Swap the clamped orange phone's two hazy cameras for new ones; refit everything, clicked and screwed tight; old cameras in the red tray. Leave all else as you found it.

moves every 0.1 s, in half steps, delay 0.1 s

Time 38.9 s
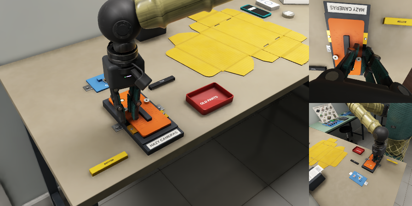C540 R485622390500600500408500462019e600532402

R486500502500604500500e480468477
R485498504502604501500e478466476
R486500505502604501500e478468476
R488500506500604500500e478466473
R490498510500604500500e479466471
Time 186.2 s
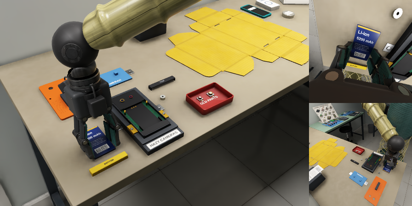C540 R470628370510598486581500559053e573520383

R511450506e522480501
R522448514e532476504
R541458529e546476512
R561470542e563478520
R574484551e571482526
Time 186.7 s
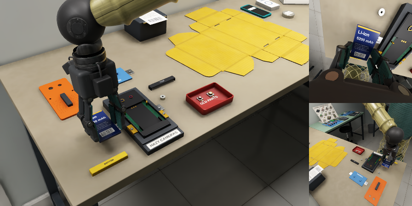C540 R476616373510599486581500559053e581514384

R579494555e572488527
R574504551e566494525
R565516544e553502523
R538528526501500498500e525510517
R512536507
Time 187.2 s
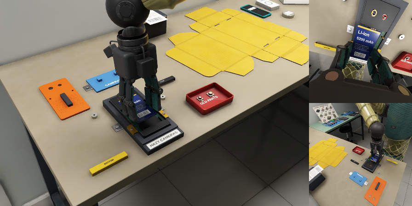C540 R496616387509599486581501559053e600511391

R498526499
hold
hold
hold
hold
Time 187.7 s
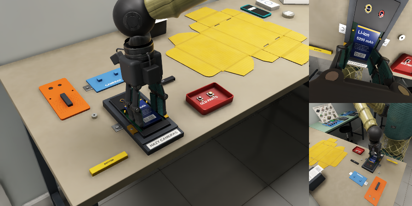C540 R497621388510598486581500559053e600513392

hold
R498498499
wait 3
R500500500
R501502498
R501506498
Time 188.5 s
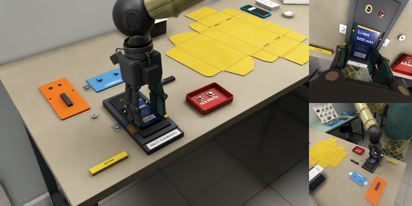C540 R497621388510599486581500559053e600513392

R500510500
hold
R500504500
hold
hold
R500504500500500500510
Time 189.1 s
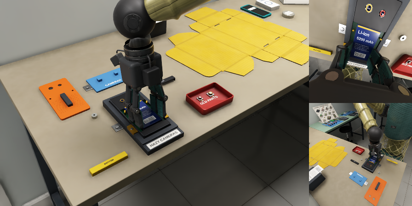C540 R497622388510599486581500559053e600513393

R500504500500500500505
hold
hold
R500498500
R500490500
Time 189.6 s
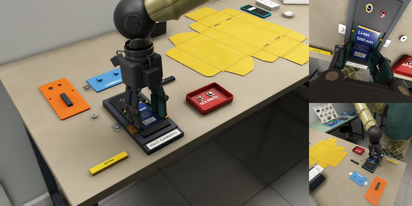C540 R497622388510599486581500559058e600513393

R500486500
hold
hold
hold
hold
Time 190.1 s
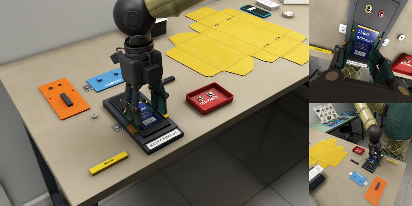C540 R497621388510599486581500559058e600512392

R492500507511500506464
R485504516519500512500e503482490
R485508516518500513500e504484491
R489514514514500511500e502486491
R494518508510500507500
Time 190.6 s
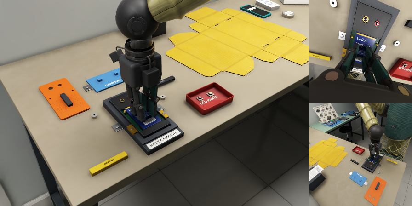C540 R495622391502600497581500559022e600510390

R499520502
R499528502
R499534502
R499536502
hold
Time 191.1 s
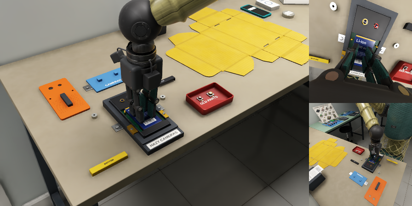C540 R494623392500600500581500559022e600509390

hold
R502518501
R503500500
R504484495e510492497
R505470494
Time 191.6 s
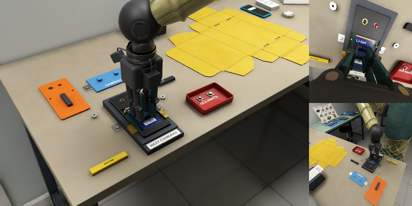C540 R495623392500600500581500559022e600508389

R502474497
hold
hold
hold
hold
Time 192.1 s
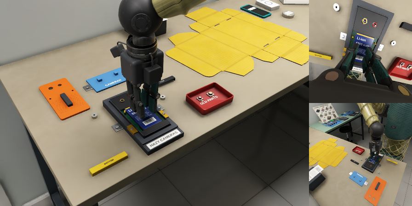C540 R495619391500600500581500559022e602506388

hold
R497478500500500500508
R488460503
R460466513e478506496
R431486525e449528501
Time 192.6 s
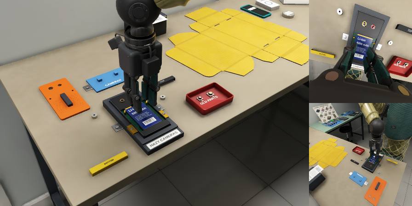C540 R493613392500600500581500559030e602504387

R413502535e430540500
R409506534e422542493
R409508531e419546491
R407508533e420552489
R407510533e418556485
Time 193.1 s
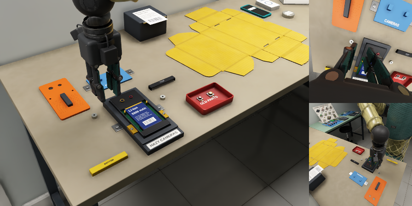C540 R472613400501600500581500559030e584515386

R407510533e417558480
R410510532e417562477
R414514530e419566474
R435526523
R459536514
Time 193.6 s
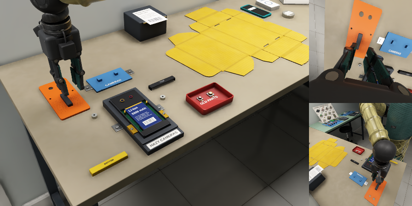C540 R447616409501600499581500559030e561532381

R482540507
R495536504
R500522500
hold
hold
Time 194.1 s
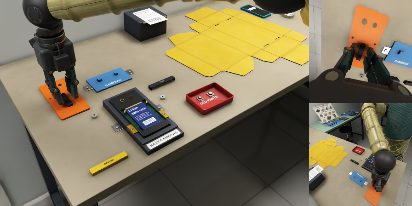C540 R442625411500600500581500559030e555540379

hold
hold
R500500500
hold
R502500501
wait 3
R498506499
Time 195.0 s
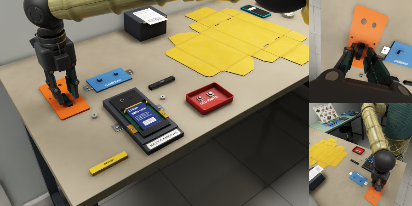C540 R442624411500600500581500559030e555540380

R500512497
R501514498
R501512498
hold
R500502500500502500500
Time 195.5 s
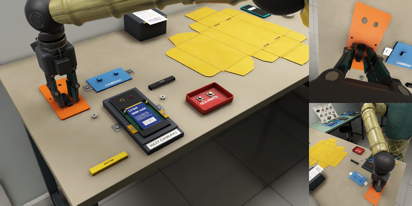C540 R442627411500600500581500559030e555541380

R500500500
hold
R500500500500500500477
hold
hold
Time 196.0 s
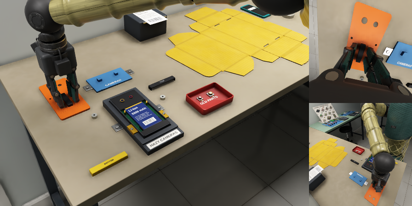C540 R442628411500600500581500558030e555541380

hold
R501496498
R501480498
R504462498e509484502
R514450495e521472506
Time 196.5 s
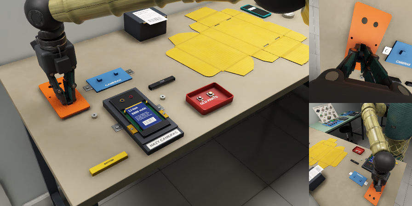C540 R442625411500600500581500558013e555540380

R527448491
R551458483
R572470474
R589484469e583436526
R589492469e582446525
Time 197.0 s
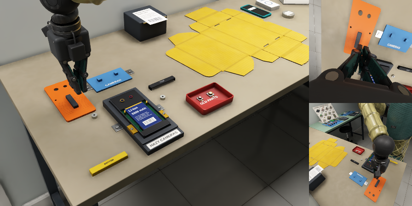C540 R455614406499600501581500558004e567526382

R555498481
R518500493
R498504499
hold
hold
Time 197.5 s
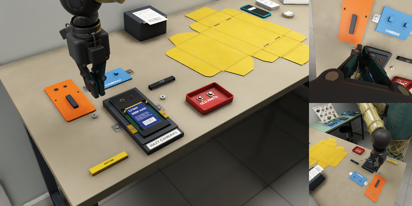C540 R465614402500600500581500558004e578519386

hold
hold
R477502507500500500526
R451504518
R429510524
R423516525
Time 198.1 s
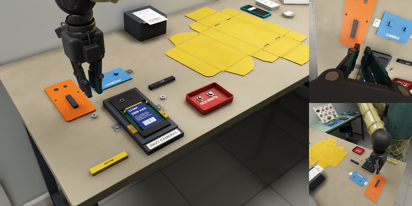C540 R460614405500600500581500558027e573522384

R440524520
R460536513e462548494
R482540507e480536503
R495536504e494522505
R500520500
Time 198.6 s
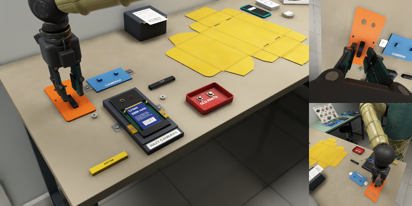C540 R446622409500600500581500558030e559535381

R501506498
hold
hold
R500512497
R500520497
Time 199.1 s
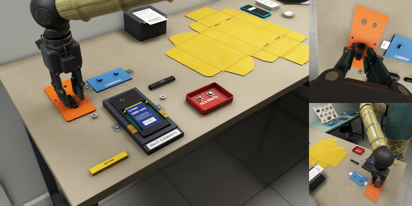C540 R446624409500600500581500558030e559537382

R501516498
hold
hold
hold
R500500500500498500477
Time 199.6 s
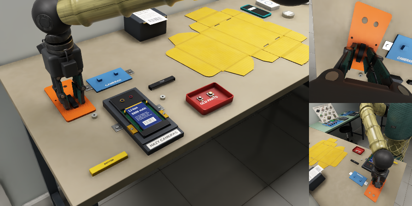C540 R446627409500600500581500558030e559538382

hold
R500500500500500500500
hold
R498496499
R500482500
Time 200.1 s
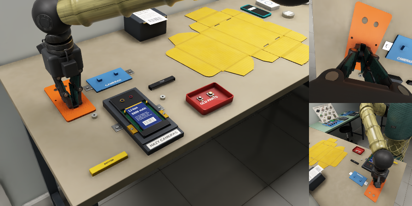C540 R446628409500600500581500559013e559538382

R503464500
R511452496
R522448491
R545456484e548452514
R567468478e567446521
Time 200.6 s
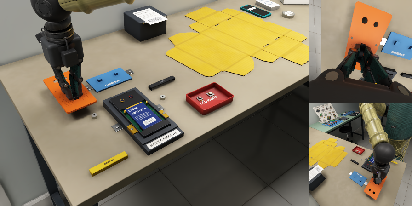C540 R449618408500600500581500559013e562531381

R582482472e577442521
R588490467e579444518
R591496466e579450515
R591496469e579454512
R593496467e577456511
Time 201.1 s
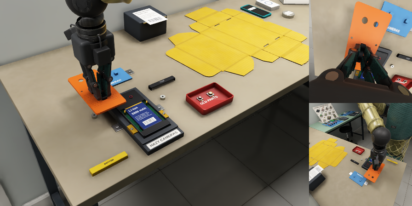C540 R470613400499600501581500559013e583515386

R591496466e575460507
R584504469e568468506
R571514476
R541528486
R514536495
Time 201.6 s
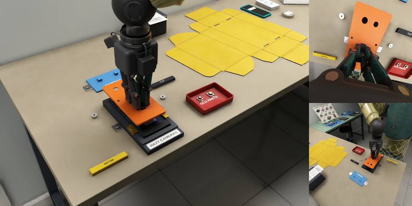C540 R491614392499600501581500559013e602505388

R501526498
hold
hold
hold
hold
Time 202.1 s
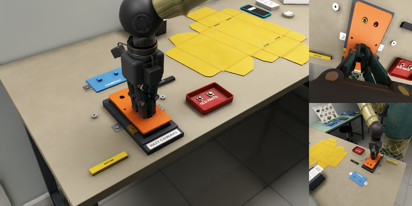C540 R495619391500600500581500559013e602506389

R497500500500498500500
hold
R500506500
R500510500
R500512500
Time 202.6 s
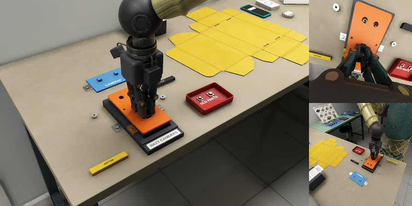C540 R495620391500600500581500559013e601506389

R500510500
R500506500
hold
hold
R500500500
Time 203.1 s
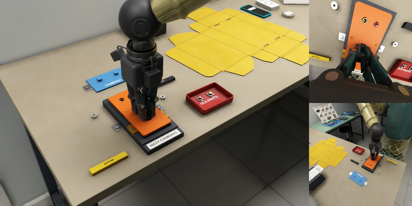C540 R495621391500600501581499559013e600507389

R500498500
hold
hold
R498500499
R498502499e499506504
